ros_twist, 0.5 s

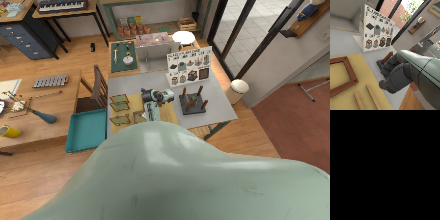R 552 -131 176, 4 -5 -100, 48 -88 7, 21, tips 19 36 148, 31 76 150, 8 76 150, -13 48 80. Camera 92 -15 934, 45 -11 -89, -23 -97 0

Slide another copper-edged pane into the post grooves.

twist: {linear: {x: -0.020, y: 0.210, z: -0.008}, angular: {x: 0.00, y: 0.02, z: 0.59}}
gripper: {position: 0.020}
thumb: {thumb_x: 0.000, thumb_y: 0.000, thumb_z: 0.000}
index: {index_x: 0.000, index_y: 0.000, index_z: 0.000}
middle: {middle_x: 0.000, middle_y: 0.000, middle_z: 0.000}
ring: {ring_x: 0.000, ring_y: 0.000, ring_z: 0.000}
